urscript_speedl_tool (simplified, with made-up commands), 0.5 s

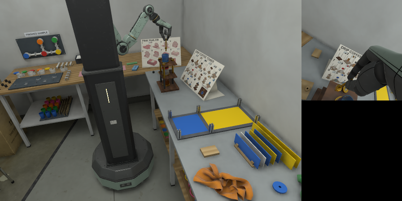R 89 476 1644, 1 100 1, 100 -1 7, 0, tips 19 46 148, 22 68 150, 8 54 76, -14 51 68. Base. Camera 885, -4 54 84, 100 7 0

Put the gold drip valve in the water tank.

speedl(in_tool([-0.117, -0.033, -0.032, 0.01, -0.01, 0.10]), a=5)
rq_move(254)
set_thumb([0.000, 0.000, 0.000])
set_index([0.000, 0.000, 0.000])
set_middle([0.000, 0.000, 0.000])
set_ring([0.000, 0.000, 0.000])
set_base([0.000, 0.000, 0.000])
